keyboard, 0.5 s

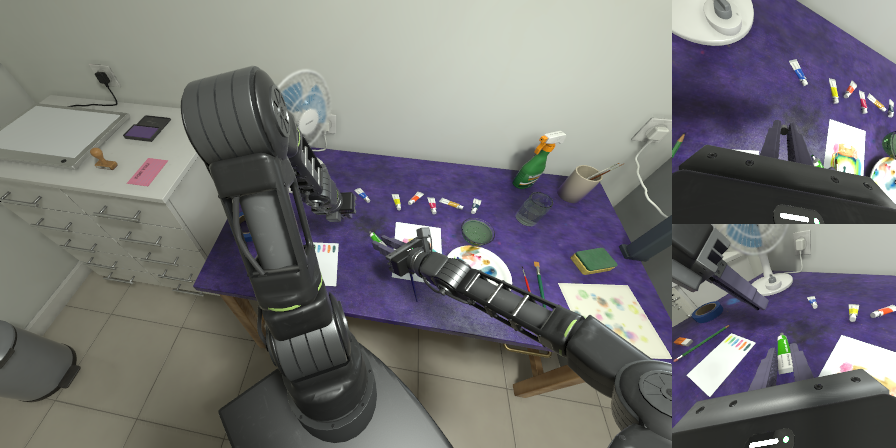R 132 721 478, -48 53 70, 83 0 56, 23. L 29 694 565, 29 86 42, 96 -25 -16, 13. Camera 790, 0 80 60, 100 0 0

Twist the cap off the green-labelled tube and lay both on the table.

R> a11 f18 w7 e2 x2 L> a8 f4 w6 j4 x1
